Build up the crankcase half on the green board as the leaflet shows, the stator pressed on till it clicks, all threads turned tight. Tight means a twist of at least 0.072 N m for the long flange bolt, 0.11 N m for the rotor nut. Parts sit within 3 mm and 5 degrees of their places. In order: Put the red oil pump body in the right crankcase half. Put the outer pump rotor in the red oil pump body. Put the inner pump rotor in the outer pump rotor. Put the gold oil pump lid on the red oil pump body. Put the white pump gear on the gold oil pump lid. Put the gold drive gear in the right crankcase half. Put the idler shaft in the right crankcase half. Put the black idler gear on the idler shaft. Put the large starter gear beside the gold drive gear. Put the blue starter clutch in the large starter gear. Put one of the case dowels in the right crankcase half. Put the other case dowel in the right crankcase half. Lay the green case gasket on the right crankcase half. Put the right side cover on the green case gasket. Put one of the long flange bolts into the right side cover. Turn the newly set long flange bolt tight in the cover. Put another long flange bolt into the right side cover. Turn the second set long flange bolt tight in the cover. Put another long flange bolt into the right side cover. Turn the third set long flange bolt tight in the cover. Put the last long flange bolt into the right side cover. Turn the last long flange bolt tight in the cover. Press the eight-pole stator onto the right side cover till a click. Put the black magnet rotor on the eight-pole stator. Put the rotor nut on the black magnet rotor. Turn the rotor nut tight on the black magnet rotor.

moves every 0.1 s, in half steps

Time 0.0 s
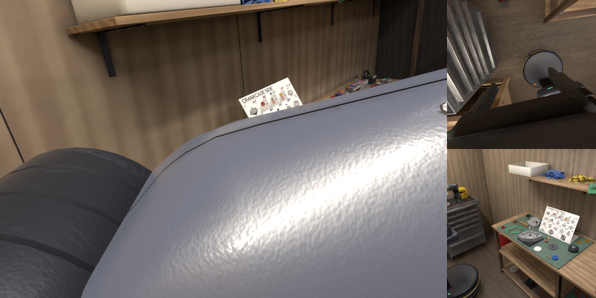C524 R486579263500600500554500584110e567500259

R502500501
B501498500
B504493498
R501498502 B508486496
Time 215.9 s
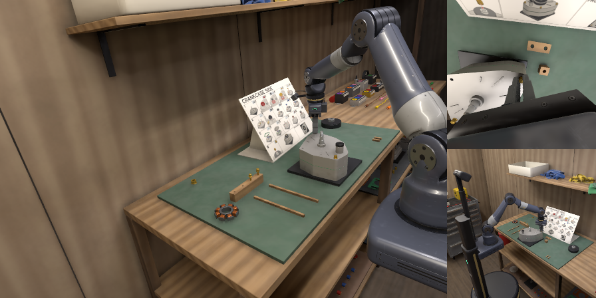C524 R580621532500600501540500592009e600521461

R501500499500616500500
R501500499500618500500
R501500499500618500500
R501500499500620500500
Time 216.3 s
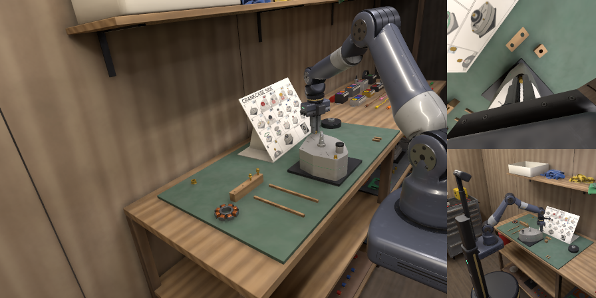C524 R580621532500600500596500526009e600521461

R501500499500618500500
R501500499500620500500
R501500499500618500500
R500500497500618500500
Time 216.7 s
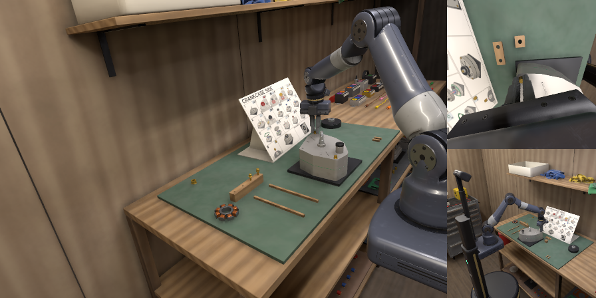C524 R580621532500600500581500441009e600522461

R500500497500618500500
R500500497500618500500
R501500499500620500500
R501500499500618500500
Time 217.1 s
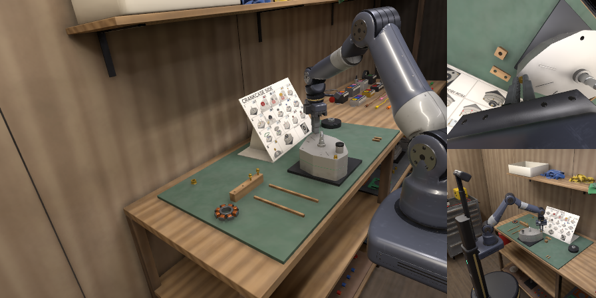C524 R580621532500600500504500400009e600522461

R501500499500616500500
R501500499500616500500
R501500499500614500500
R501498499500586500500
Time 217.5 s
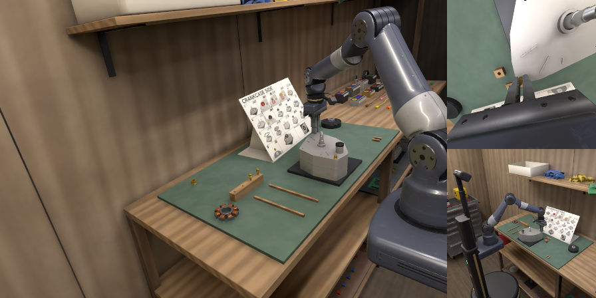C524 R580621532499600500426500433009e600522461

R501498499500550500510
R500498500500510500508
R500498500501470499500
R500500497501428499500
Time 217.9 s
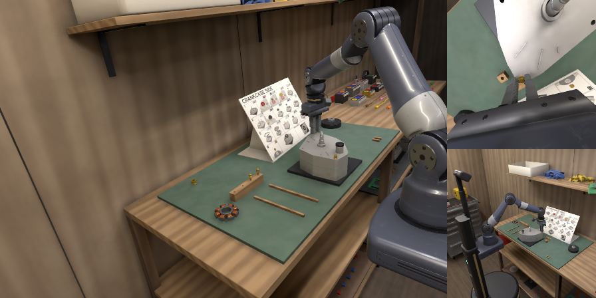C524 R580621532500600500419500442017e600522461

R500500497500396500500
R501498499500384500500
R501498499500382500500
R501498499500382500500
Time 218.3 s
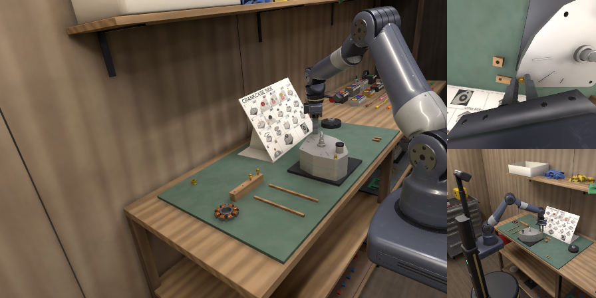C524 R580621532500600501489501401017e600521461

R500498500500384500500
R500498500500382500500
R501500499500382500500
R501500499500382500500
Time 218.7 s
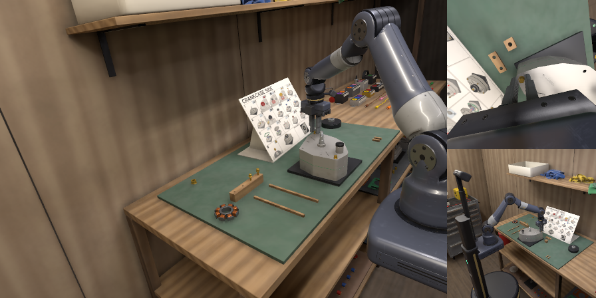C524 R580621532500600501570501428017e600521461

R501498499500382500500
R500498497500384500500
R500498497500380500500
R501498499500380500500
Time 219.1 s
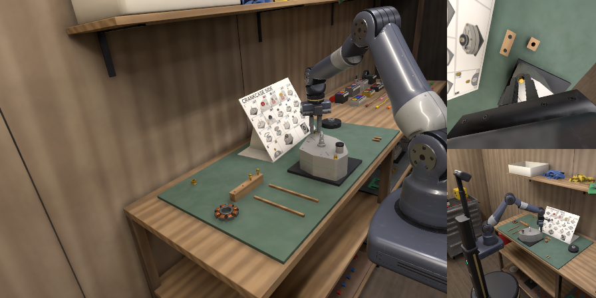C524 R580621532499600501599501510017e600521461

R500498500500382500500
R500500500500382500500
R501500499500382500500
R501498499501382499500
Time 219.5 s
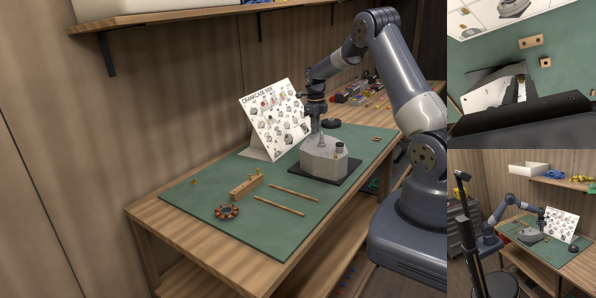C524 R580621532499600500554500584017e600522461

R501498499501382499500
R500498497500384500500
R501500499500382500500
R501500499500382500500
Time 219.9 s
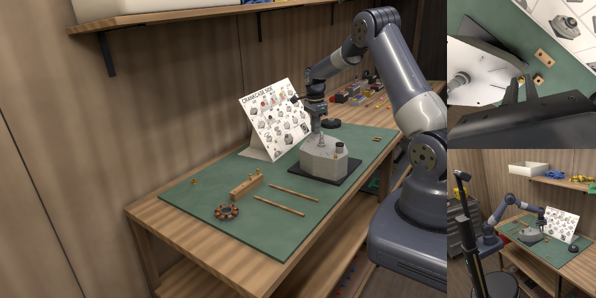C524 R580621532499600500478500598017e600521461

R501498499500388500500
R500498497500416500500
R500498497500450500483
R501500499500492500500
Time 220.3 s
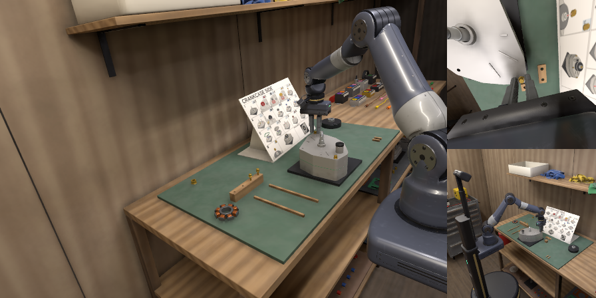C524 R580621532500600500418500557014e600521461

R501500499500530500500
R501500499500572500500
R501500499500602500500
R501500499500614500500
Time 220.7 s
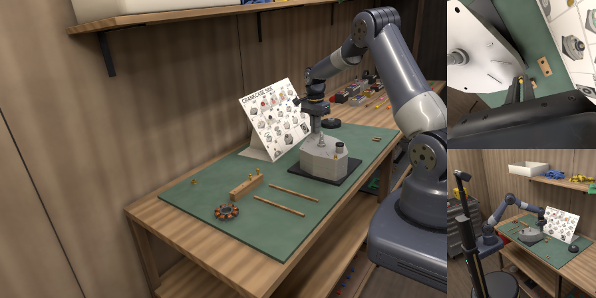C524 R580621532499600500444500583009e600521461

R501500499500618500500
R501500499500620500500
R501500499500618500500
R501500499500618500500
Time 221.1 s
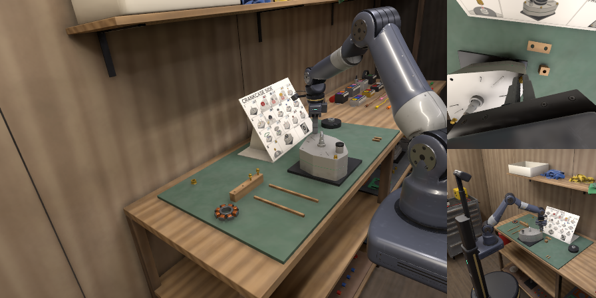C524 R580621532499600500539500592009e600521461

R501500499500618500500
R501500499500618500500
R501500499500618500500
R501500499500620500500
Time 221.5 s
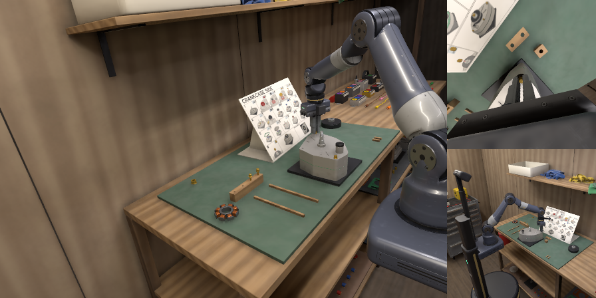C524 R580621532500600501596500526009e600521461

R501500499500618500500
R501500499500620500500
R500500497500618500500
R500500497500618500500
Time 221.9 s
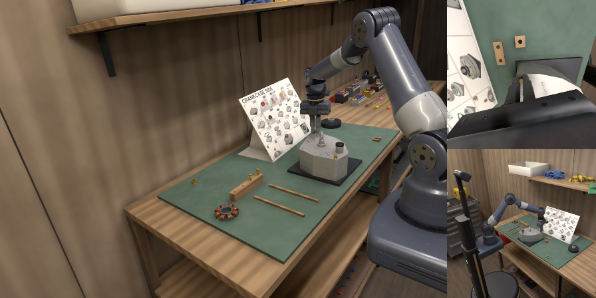C524 R580621532500600501581501441009e600521461

R500500497500618500500
R500500497500618500500
R501500499500618500500
R501500499500616500500
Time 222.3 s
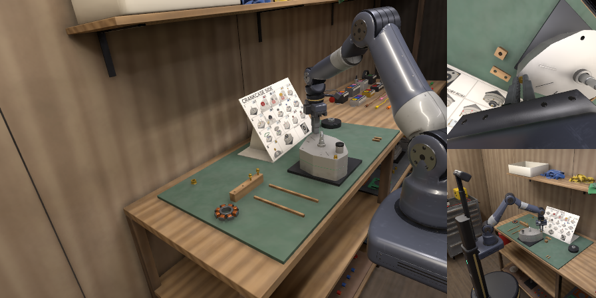C524 R580621532500600500515500401009e600522461

R501500499500616500500
R501500499500620500500
R500500500501614501500
R500500500500586500500
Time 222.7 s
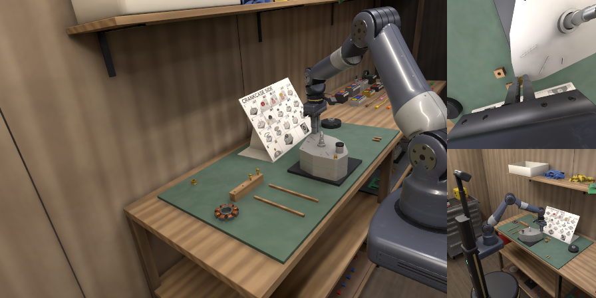C524 R580621532500600500425500434009e600522461

R500500500500552500500
R500500500500526500500
hold
hold
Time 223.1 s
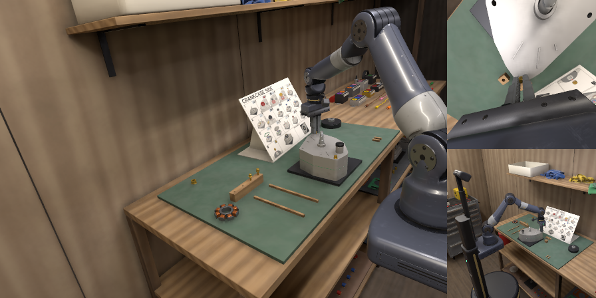C524 R580621532500600500411500454009e600522461

R501500499501482501510
R501500499501460501508
R501500499500426500500
R500498500501398499500
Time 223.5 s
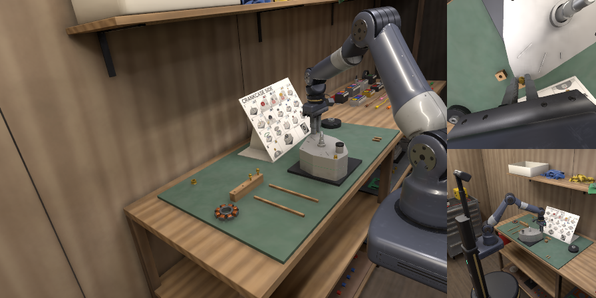C524 R580622532499600500429500429017e600522461

R500498500500384500500
R500498497500384500500
R501498499500384500500
R501498499500382500500
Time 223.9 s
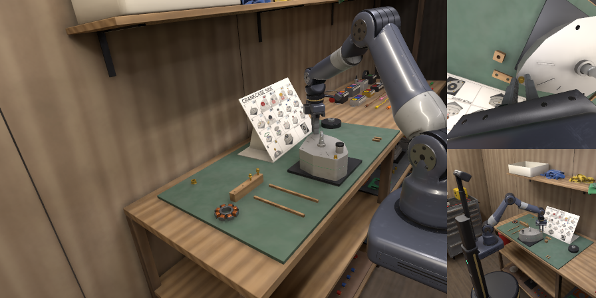C524 R580621532500600500511500401017e600522461

R501498499500382500500
R500500497500382500500
R500498497500382500500
R500498500500382500500
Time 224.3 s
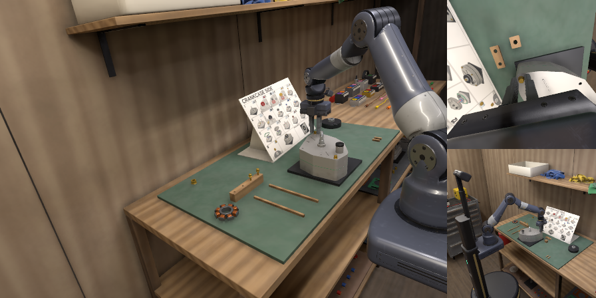C524 R580621532500600500584500446017e600521461

R500498500500382500500
R501500499500382500500
R501500499500382500500
R501498499500382500500
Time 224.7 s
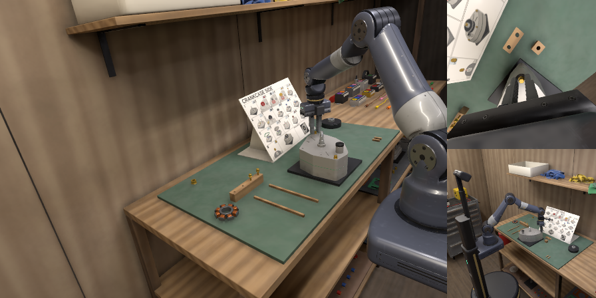C524 R580621532500600500598500522017e600522461

R501498499500382500500
R501498499500382500500
R501500499500382500500
R500500497500382500500
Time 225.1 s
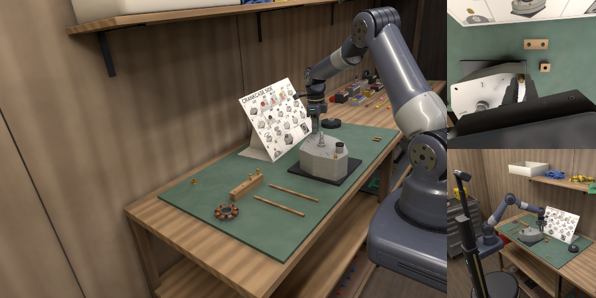C524 R580621532499600500534500594017e600522461

R500498497500382500500
R501498499500382500500
R501498499500380500500
R501500499500386500500
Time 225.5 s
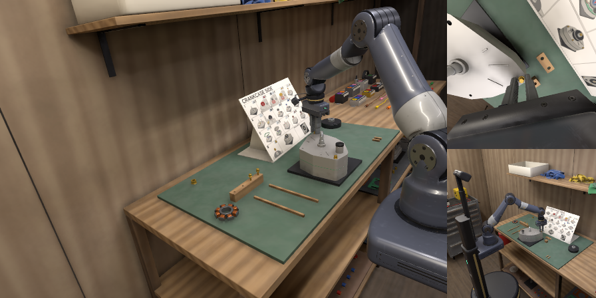C524 R580621532500600500458500591017e600522461

R500498500501414501500
R500498500501450501483
R500498497501490499500
R500500497501530499500
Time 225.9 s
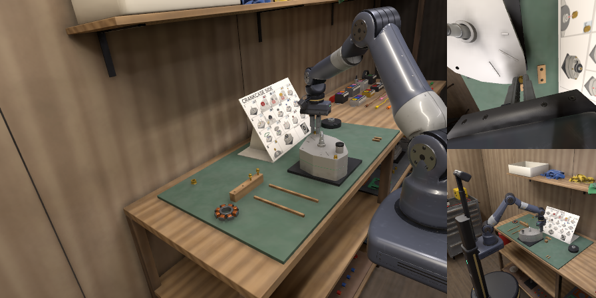C524 R580621532500600501418499558009e600521461

R500500497500572500500
R500500497499602501500
R500500497500616500500
R500500497500618500500
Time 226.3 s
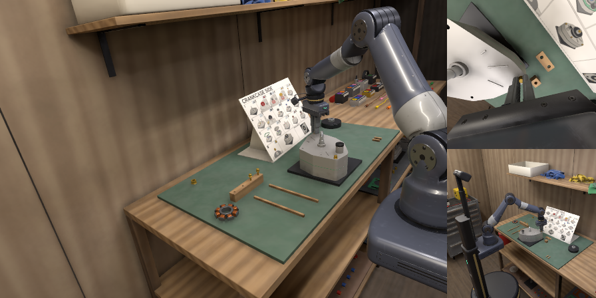C524 R580621532500600501473499596009e600521461

R500500497500620500500
R499500499501618501500
R500500500501618501500
R500500500500620500500
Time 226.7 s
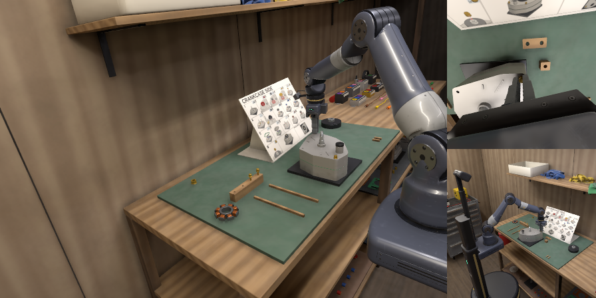C524 R580621532500600501559500581009e600522461

R500500500500618500500
R500500500501618501500
R500500500501618501500
R500500500501620501500
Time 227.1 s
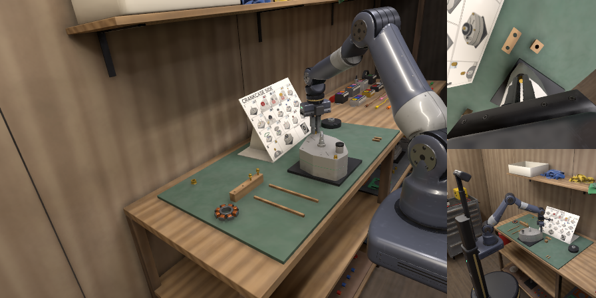C524 R580621532500600500599500516009e600522461

R500500500501620501500
R501500499500618500500
R501500499500618500500
R501500499500618500500
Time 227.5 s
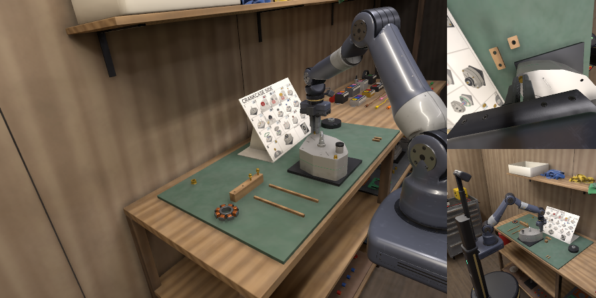C524 R580621532500600500565500424009e600522461

R501500499500618500500
R501500499500618500500
R501500499500618500500
R501500499500618500500
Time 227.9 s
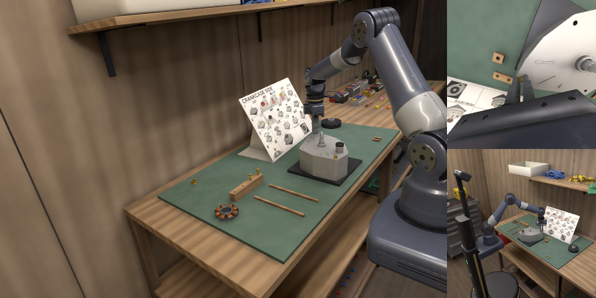C524 R580622532500600500482500402009e600522461

R501500499500618500500
R501500499500614500500
R501500499500586500500
R501500499500550500510
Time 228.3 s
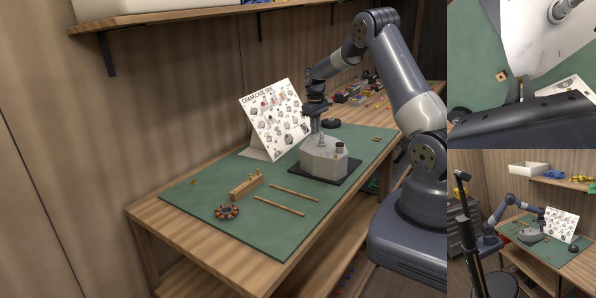C524 R580622532499600500421500439009e600522461

R501500499500510500508
R501498499500470500500
R500498497500428500500
R500498497500398500500
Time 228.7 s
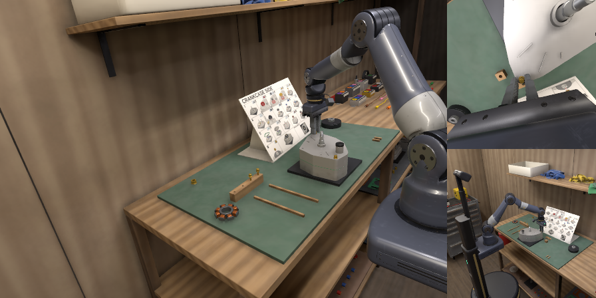C524 R580622532500600500430500429017e600522461

R501498499500386500500
R500498500501384501500
R501498499501382501500
R501498499500382500500
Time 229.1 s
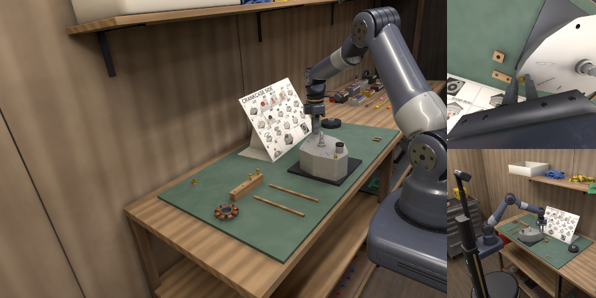C524 R580622532499600500510500400017e600522461

R501498499500380500500
R500500500500380500500
R501500499500382500500
R500498497500382500500
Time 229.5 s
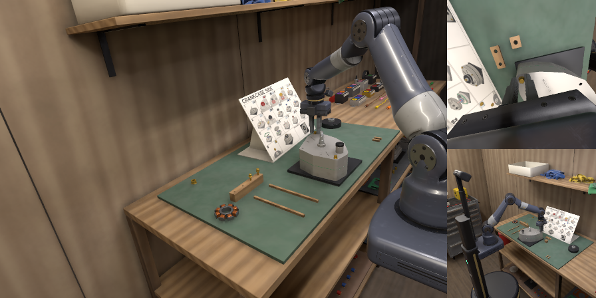C524 R580622532500600500584501446017e600522461

R500498497500382500500
R501498499500380500500
R501500499500382500500
R501500499500382500500
